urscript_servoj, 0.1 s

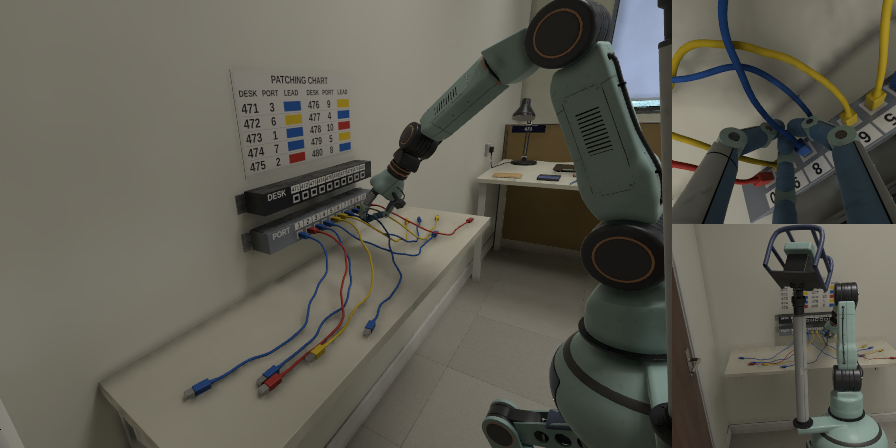R joints 13 4 112 40 25 -67, 531 -55 109, 55 12 -82, 76 34 56, 3, tips 0 -8 147, 10 7 145, -6 6 147. Torso joints 125. Base. Camera 43 728 413, 57 -75 -33, -80 -59 -6
servoj([0.2193, 0.0779, 1.9563, 0.7056, 0.4324, -1.1656])
rq_move(250)
set_thumb([0.000, -0.008, 0.147])
set_index([0.010, 0.007, 0.145])
set_middle([-0.006, 0.006, 0.147])
set_torso([0.125])
set_base([0.000, 0.000, 0.0000])

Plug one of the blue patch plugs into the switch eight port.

servoj([0.2174, 0.0795, 1.9562, 0.6978, 0.4293, -1.1594])
rq_move(255)
set_thumb([0.000, -0.007, 0.146])
set_index([-0.002, -0.001, 0.139])
set_middle([-0.005, 0.005, 0.147])
set_base([0.000, 0.000, -0.0001])
